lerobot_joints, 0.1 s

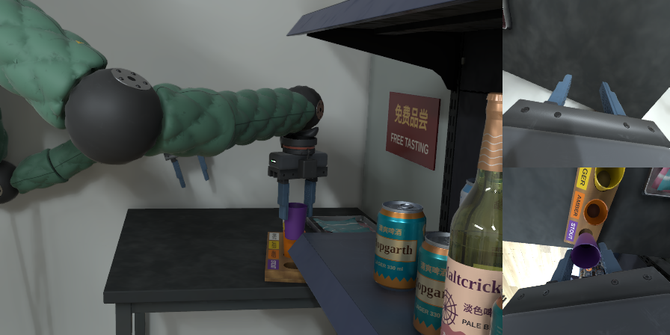R joints 52 38 -64 92 -119 90 -56, 803 -208 934, 0 1 -100, 98 22 0, 47. L joints 6 11 -9 117 11 -102 99, 668 223 917, 30 -4 -95, -95 9 -30, 53. Torso joints 876. Base. Camera 414 -1289 1228, 26 95 -18, 97 -26 3
{"right_j1.pos": 51.7, "right_j2.pos": 38.1, "right_j3.pos": -64.4, "right_j4.pos": 91.9, "right_j5.pos": -119.2, "right_j6.pos": 90.1, "right_j7.pos": -55.6, "right_grip.pos": 42, "left_j1.pos": 5.9, "left_j2.pos": 11.3, "left_j3.pos": -9.1, "left_j4.pos": 116.7, "left_j5.pos": 11.5, "left_j6.pos": -102.3, "left_j7.pos": 98.5, "left_grip.pos": 49, "t1.pos": 875.9, "forward.pos": 0.0, "left.pos": 0.0, "turn_left.pos": 0.0}

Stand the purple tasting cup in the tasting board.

{"right_j1.pos": 50.5, "right_j2.pos": 37.9, "right_j3.pos": -65.3, "right_j4.pos": 90.2, "right_j5.pos": -120.3, "right_j6.pos": 87.9, "right_j7.pos": -56.6, "right_grip.pos": 38, "left_j1.pos": 5.9, "left_j2.pos": 11.3, "left_j3.pos": -9.1, "left_j4.pos": 116.6, "left_j5.pos": 11.5, "left_j6.pos": -102.2, "left_j7.pos": 98.5, "left_grip.pos": 49, "t1.pos": 875.9, "forward.pos": -0.1, "left.pos": -0.1, "turn_left.pos": 0.0}
